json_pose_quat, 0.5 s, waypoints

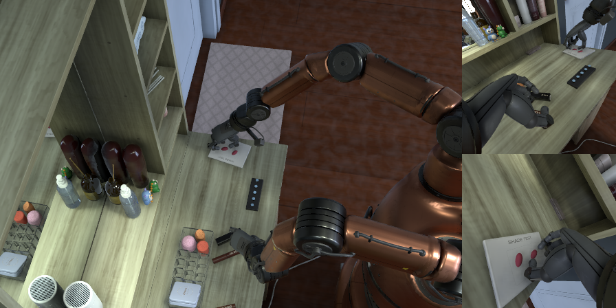R 633 -255 6, 1 0 -100, 94 34 0, 15, tips 14 19 91, 15 57 92, 5 36 58, -8 34 51. L 504 35 70, -14 -49 -86, -96 27 0, 19, tips 13 -17 90, 14 -62 91, 5 -36 62, -9 -34 56. Camera 382 684 1693, 12 -48 -87, -98 -18 -3
{"right": {"position": [0.633, -0.255, 0.006], "rotation": [0.003, 0.576, 0.818, 0.001], "gripper": 0.015, "thumb": [0.014, 0.019, 0.091], "index": [0.015, 0.057, 0.092], "middle": [0.005, 0.036, 0.058], "ring": [-0.008, 0.034, 0.051]}, "left": {"position": [0.504, 0.035, 0.070], "rotation": [0.209, 0.584, -0.769, 0.157], "gripper": 0.019, "thumb": [0.013, -0.017, 0.090], "index": [0.014, -0.062, 0.091], "middle": [0.005, -0.036, 0.062], "ring": [-0.009, -0.034, 0.056]}}

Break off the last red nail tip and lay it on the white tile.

{"right": {"position": [0.632, -0.255, 0.007], "gripper": 0.019, "thumb": [0.013, 0.015, 0.090], "index": [0.013, 0.063, 0.092], "middle": [0.005, 0.036, 0.062], "ring": [-0.008, 0.034, 0.055]}, "left": {"gripper": 0.024, "thumb": [0.013, -0.012, 0.090], "index": [0.013, -0.067, 0.091], "ring": [-0.009, -0.034, 0.055]}}
